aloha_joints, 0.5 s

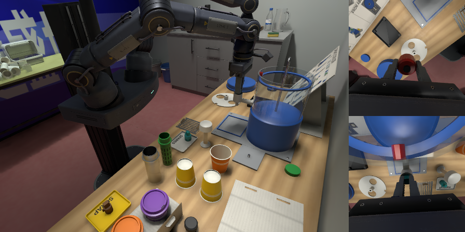R joints -20 67 16 50 -34 76 54, 591 47 190, 0 0 -100, -25 -97 0, 11. L joints -16 43 -32 69 1 69 109, 577 272 250, 1 1 -100, -89 -46 -1, 43. Torso joints 500. Base. Camera 632 -691 543, -35 76 -55, 93 37 -7
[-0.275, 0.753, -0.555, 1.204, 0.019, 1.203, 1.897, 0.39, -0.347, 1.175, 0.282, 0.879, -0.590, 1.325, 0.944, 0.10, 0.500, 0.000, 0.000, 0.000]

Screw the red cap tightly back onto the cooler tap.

[-0.276, 0.751, -0.556, 1.205, 0.019, 1.203, 1.898, 0.31, -0.347, 1.175, 0.282, 0.878, -0.590, 1.326, 0.944, 0.33, 0.500, 0.000, 0.000, 0.000]
